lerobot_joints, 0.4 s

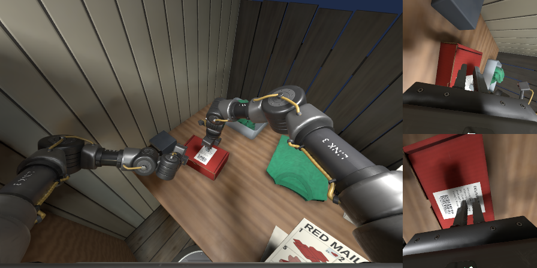R joints 86 -2 -124 59 -51 11 102, 616 -40 99, 8 11 -99, 82 -57 0, 13. L joints 65 27 -106 108 -9 -70 1, 571 89 136, 78 -15 -61, 53 -36 77, 16. Torso joints 931. Base. Head 0 48. Camera 132 0 745, 67 0 -74, 0 -100 0
{"right_j1.pos": 86.0, "right_j2.pos": -1.7, "right_j3.pos": -123.6, "right_j4.pos": 59.4, "right_j5.pos": -50.7, "right_j6.pos": 11.1, "right_j7.pos": 102.0, "right_grip.pos": 11, "left_j1.pos": 64.7, "left_j2.pos": 27.5, "left_j3.pos": -105.6, "left_j4.pos": 108.5, "left_j5.pos": -9.0, "left_j6.pos": -69.9, "left_j7.pos": 1.4, "left_grip.pos": 15, "t1.pos": 930.9, "forward.pos": 0.0, "left.pos": 0.0, "turn_left.pos": 0.0, "pan.pos": 0.0, "tilt.pos": 47.6}

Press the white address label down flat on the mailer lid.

{"right_j1.pos": 84.3, "right_j2.pos": -1.9, "right_j3.pos": -122.7, "right_j4.pos": 61.3, "right_j5.pos": -50.5, "right_j6.pos": 8.0, "right_j7.pos": 103.3, "right_grip.pos": 11, "left_j1.pos": 68.3, "left_j2.pos": 37.1, "left_j3.pos": -102.1, "left_j4.pos": 108.3, "left_j5.pos": -14.4, "left_j6.pos": -51.4, "left_j7.pos": 1.8, "left_grip.pos": 15, "t1.pos": 931.0, "forward.pos": -0.1, "left.pos": 0.0, "turn_left.pos": 0.0, "pan.pos": 0.0, "tilt.pos": 47.6}
